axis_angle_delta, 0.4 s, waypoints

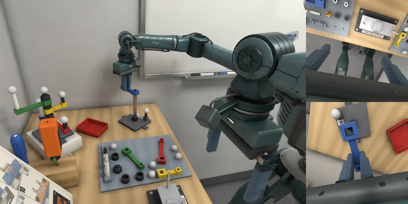R 492 -541 161, 1 -1 -100, 84 54 0, 13. L 414 78 271, 0 0 -100, 0 -100 0, 110. Base. Camera 645 306 555, -28 -84 -47, -96 29 5

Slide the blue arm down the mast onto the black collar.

right position: 0.0 0.0 -6.6; rotation: 0.51 0.51 -0.69 0.4; gripper: 0.0
left position: 0.0 0.0 0.0
base: 0.0 0.0 0.0
